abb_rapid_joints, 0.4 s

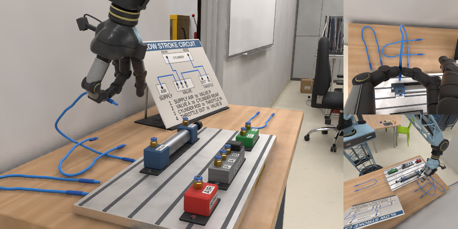R joints -15 57 25 75 126 -52 -10, 857 342 169, 32 -20 -93, -32 -94 10, 1, tips 0 -14 158, 30 103 172, 0 10 160, -30 103 172. Torso joints 647. Base. Camera 604 1073 319, 13 -96 -24, -99 -14 0
MoveAbsJ [-14.9,57.2,25.0,75.4,125.7,-51.9,-9.5], vmax, fine, tool0;
g_MoveTo 0.8;
Set_thumb [0.0,-13.8,158.2];
Set_index [30.3,103.2,172.1];
Set_middle [0.0,10.3,160.2];
Set_ring [-30.3,103.2,172.1];
Set_torso [647.1];
Set_base [0.0,0.0,0.0];

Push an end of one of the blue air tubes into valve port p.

MoveAbsJ [-29.0,49.0,14.6,84.5,113.4,-56.1,16.3], vmax, fine, tool0;
g_MoveTo 0.0;
Set_thumb [0.0,-0.2,149.7];
Set_index [30.3,98.2,174.3];
Set_middle [0.0,-11.7,144.8];
Set_ring [-30.3,98.2,174.3];
